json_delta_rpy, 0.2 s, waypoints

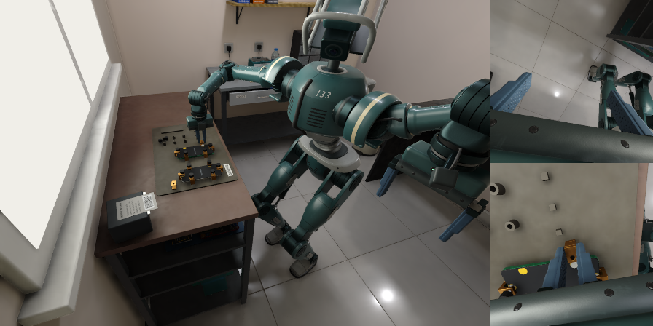R 384 -355 36, 0 0 -100, -98 20 0, 15. L 305 464 318, 0 0 -100, 0 -100 0, 110. Base. Camera 736 529 649, -44 -64 -62, -84 54 4

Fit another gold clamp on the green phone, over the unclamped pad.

{"right": {"position": {"x": 2.4, "y": 11.6, "z": -1.7}, "rotation": {"roll": 0.5, "pitch": 0.1, "yaw": 0.0}, "grip": 0.09}, "left": {"position": {"x": -0.1, "y": 0.0, "z": 0.0}}, "base": {"forward": -0.1, "left": -0.1, "turn_left": 0.0}}
